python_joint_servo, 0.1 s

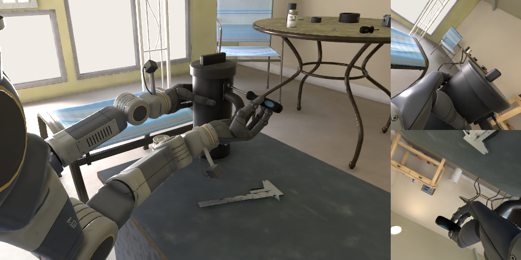R joints -45 39 27 48 45 46 126, 676 -42 212, 56 -28 78, 79 -8 -60, 15, tips 16 31 124, 25 62 126, 4 61 126, -10 43 56, -22 42 51. L joints -17 23 17 82 -12 -21 91, 696 159 179, 82 -56 -14, -57 -82 1, 96, tips 15 17 121, 21 -111 122, 4 -108 125, -12 -107 122, -28 -102 104. Torso joints 226. Camera 95 -446 467, 61 67 -42, 74 -68 0
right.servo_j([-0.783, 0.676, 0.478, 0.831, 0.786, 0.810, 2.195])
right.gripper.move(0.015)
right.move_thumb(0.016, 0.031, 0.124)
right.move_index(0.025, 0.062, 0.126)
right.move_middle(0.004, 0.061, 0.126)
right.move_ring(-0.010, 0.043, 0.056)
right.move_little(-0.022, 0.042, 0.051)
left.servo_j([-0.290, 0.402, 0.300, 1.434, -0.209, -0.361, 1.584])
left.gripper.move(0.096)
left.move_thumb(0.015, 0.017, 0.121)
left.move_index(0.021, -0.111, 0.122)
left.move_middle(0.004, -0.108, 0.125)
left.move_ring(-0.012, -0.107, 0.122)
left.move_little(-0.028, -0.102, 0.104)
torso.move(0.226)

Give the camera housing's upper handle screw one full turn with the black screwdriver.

right.servo_j([-0.881, 0.677, 0.598, 0.947, 0.920, 0.708, 1.986])
right.gripper.move(0.000)
right.move_thumb(0.020, 0.069, 0.105)
right.move_index(0.021, 0.039, 0.116)
right.move_middle(0.005, 0.042, 0.116)
right.move_ring(-0.011, 0.042, 0.056)
right.move_little(-0.021, 0.041, 0.051)
left.servo_j([-0.298, 0.404, 0.301, 1.431, -0.216, -0.360, 1.589])
left.move_thumb(0.016, 0.012, 0.123)
left.move_index(0.021, -0.107, 0.123)
left.move_ring(-0.012, -0.106, 0.122)
